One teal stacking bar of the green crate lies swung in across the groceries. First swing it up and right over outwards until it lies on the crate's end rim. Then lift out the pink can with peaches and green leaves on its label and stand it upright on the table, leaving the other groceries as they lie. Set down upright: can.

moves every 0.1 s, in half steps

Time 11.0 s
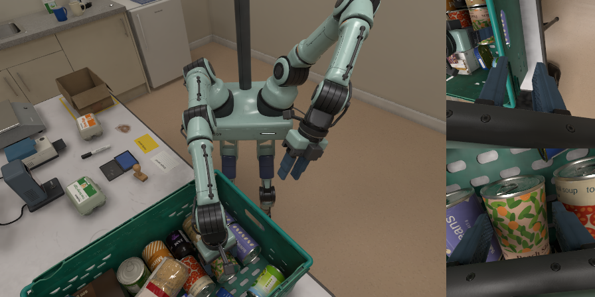C544 R483697337500600500417500445077e473623410 L533643370463591480587541526033e584563445

R500538500
R502532502
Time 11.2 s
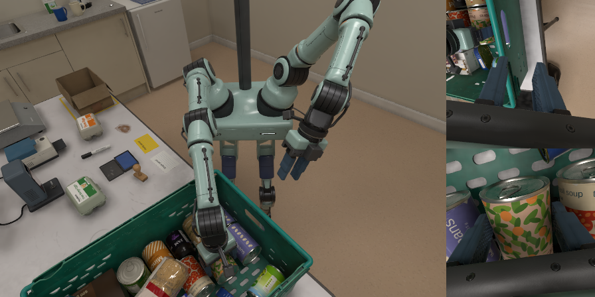C544 R483700337500600500417500445077e474626410 L533643370463591481587541527033e584563445

hold
hold
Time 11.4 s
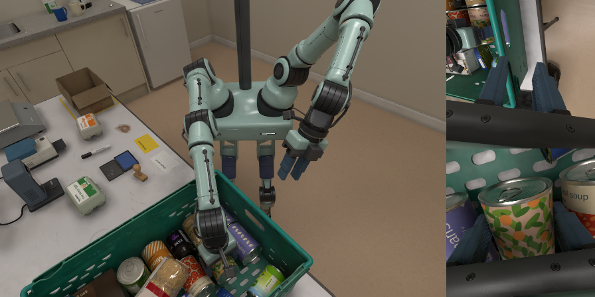C544 R483702337500600500417500445077e474627410 L533643370463591481587541527033e584563445

hold
hold
R500500500500500500460
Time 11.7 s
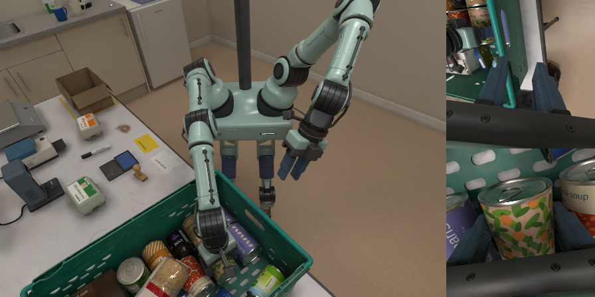C544 R483702337500600500417500445077e474627410 L533643370463591481587541527033e584563445

R500498500500500500460
R500500500500500500490
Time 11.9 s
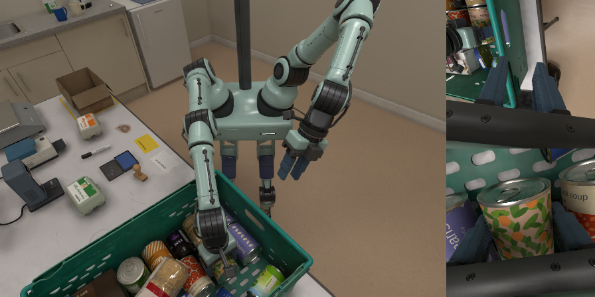C544 R483702337500600500417500445074e474626410 L533643370463591481587541527033e584563445

R500500500500500500490
R500488500500500500490
R502466498
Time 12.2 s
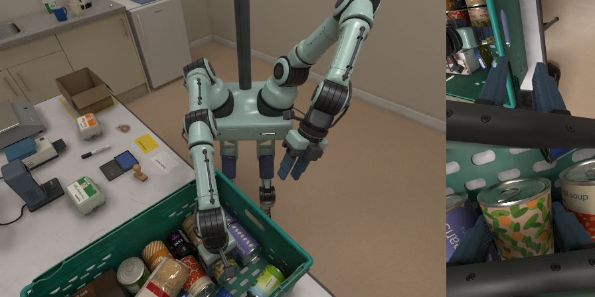C544 R483702337500600500417500445075e474626410 L533643370463591481587541527033e584563445

R502432498
R502392496
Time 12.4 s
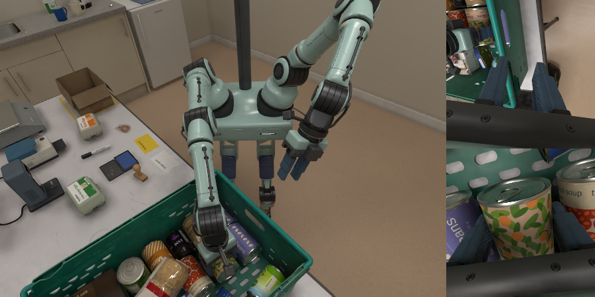C544 R483697337500600500417500445075e474624410 L533643370463591481587541527033e584563445

R500368500496500498500
R496360506488500494500
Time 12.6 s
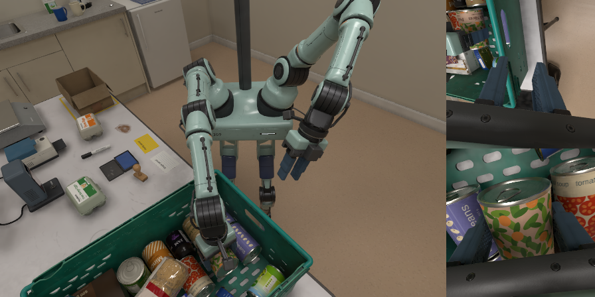C544 R483687337501600499417500445075e473618410 L533643370463591481587541527033e584563445

R494362514482500488500e451332541
R490362522472498481500
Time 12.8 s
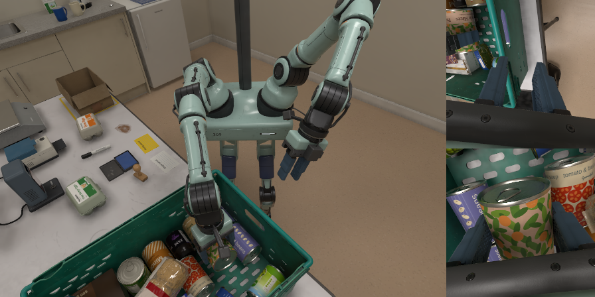C544 R482677337504600494417500445075e471606413 L533643370463591481587541527033e584563445

R487358530465498475500
R483358538459498471500
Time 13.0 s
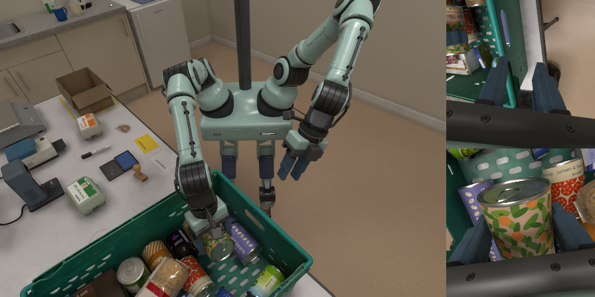C544 R481667339510598485417500444075e465592418 L533644370463591481587541527033e584563445

R477360547457500469500
R469376563455500469500
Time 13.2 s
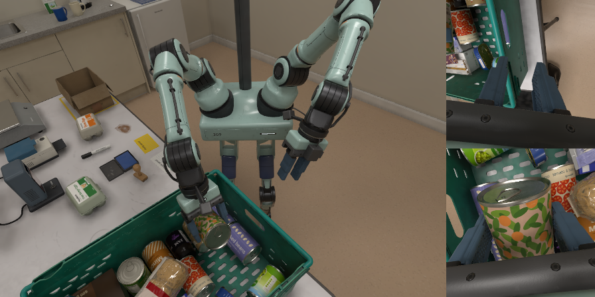C544 R480657343518595473417500444075e458580426 L533643370463591481587541527033e584563445

R458392579455500469500
R448418599457500471500
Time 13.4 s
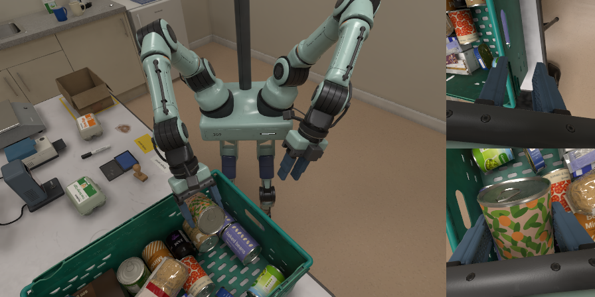C544 R477649348526589462417500444075e451570436 L533643370463591481587541527033e584563445

R439442613461500473500
R439464615465500477500
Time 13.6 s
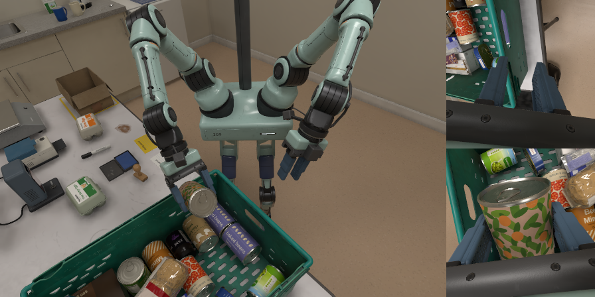C544 R472644357532582453417501444075e443564447 L533643370463591481587541527033e584563445

R442480609470500479500
R446488599474500483500
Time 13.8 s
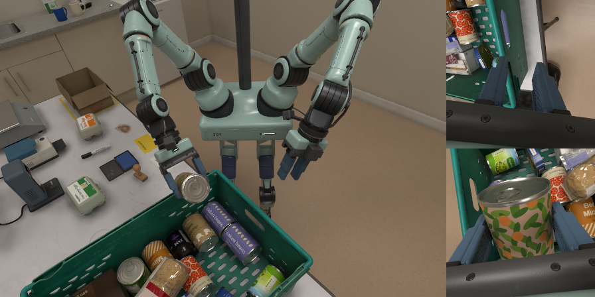C544 R468643365537576447417501444075e437560457 L533643370463591481587541527033e584563445

R448494593476500485500
R450494589478500488500
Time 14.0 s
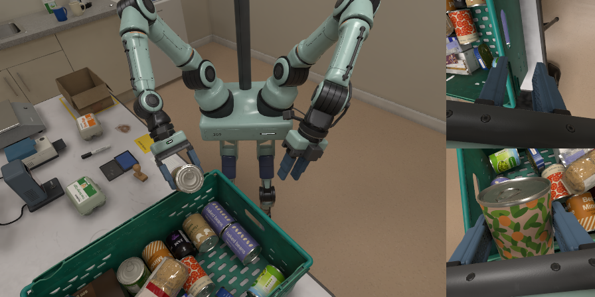C544 R464643372540571442417501444075e433559465 L533643370463591481587541527033e584563445

R450496591478500486500
R444496601474500483500
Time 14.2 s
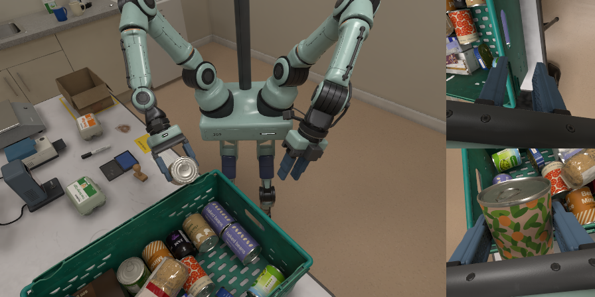C544 R461643379542567439417501444075e433557472 L533643370463591481587541527033e584563445

R437498611468500479500
R431510616463500477500
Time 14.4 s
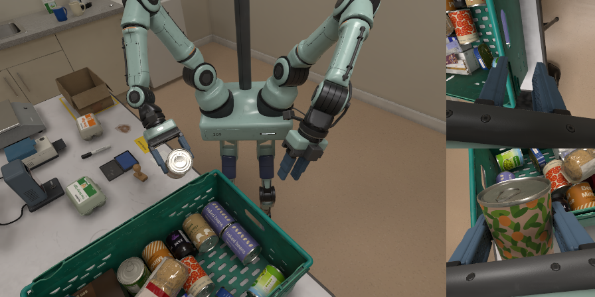C544 R456643388546560435418502443075e435554477 L533643370463591481587541527033e584563445

R431526614457502473500
R438552601455502471500
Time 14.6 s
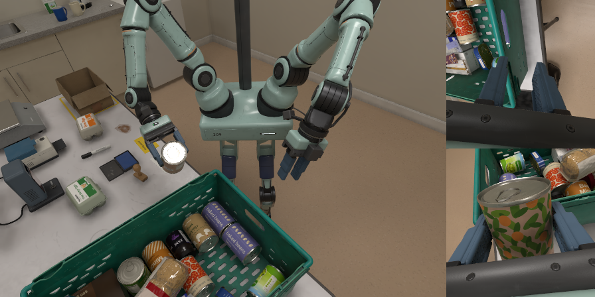C544 R451645397550550429418501443075e435554479 L533643370463591481587541527033e584563445

R448580585453502471500
R461606563455502471500
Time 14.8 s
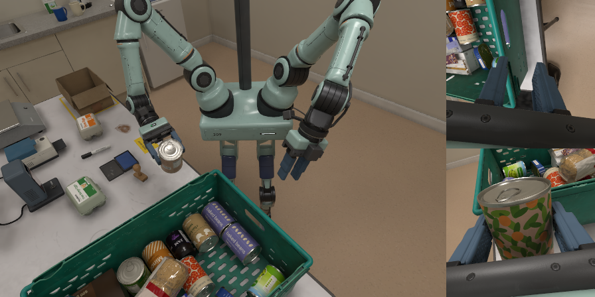C544 R448649402552540425418501443075e427558477 L533643370463591481587541527033e584563445

R473626545457502473500e309686458
R483638530461500473500
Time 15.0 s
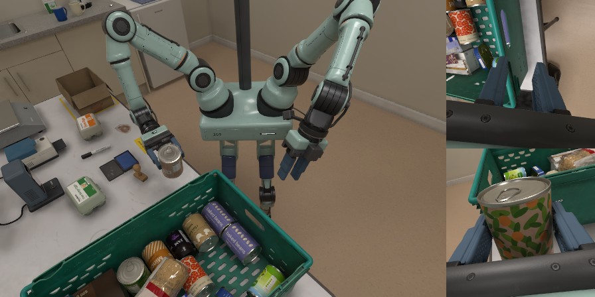C544 R445661406555524420418500443075e413570473 L533643370463591481587541527033e584563445

R490640522463500475500
R494628518468500479500
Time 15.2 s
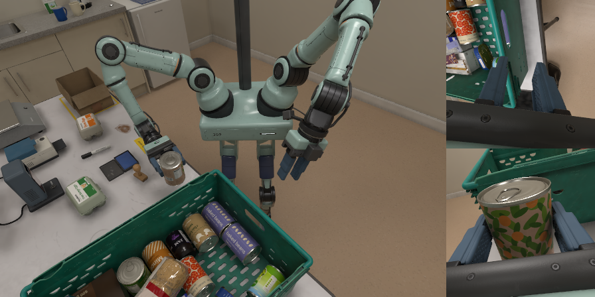C544 R444669407556515419418500443075e399588471 L533643370463591481587541527033e584563445

R498610516472502483500
R500574510482500488500
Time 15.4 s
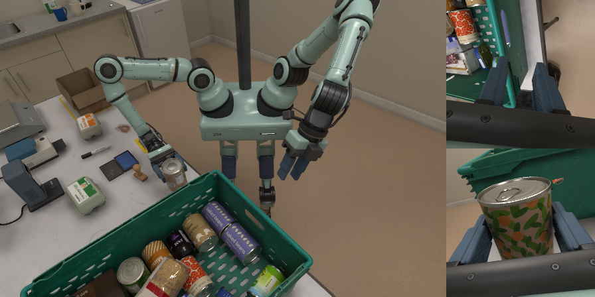C544 R443680409556504418417500444075e393603470 L533643370463591481587541527033e584563445

hold
hold
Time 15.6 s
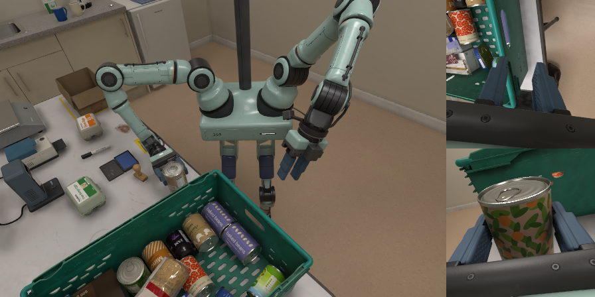C544 R443683409557500418418500443075e391611470 L533643370463591481587541527033e584563445

hold
hold
hold
